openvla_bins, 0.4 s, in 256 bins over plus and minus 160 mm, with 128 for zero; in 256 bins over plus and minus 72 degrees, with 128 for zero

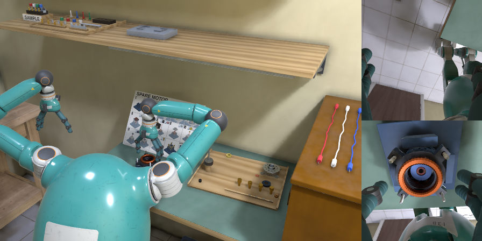R -147 152 1531, -5 91 41, 87 24 -44, 94, tips 0 -56 146, 12 55 147, -12 55 147. L -563 34 1497, 0 89 46, 98 10 -20, 126, tips 0 75 145, 12 -74 147, -12 -74 147. Camera 1815, 0 -89 -46

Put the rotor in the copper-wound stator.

128 128 128 128 128 128 255 128 115 127 128 141 127 128 141 127 128 128 128 128 128 128 255 128 128 128 128 128 128 128 128 128
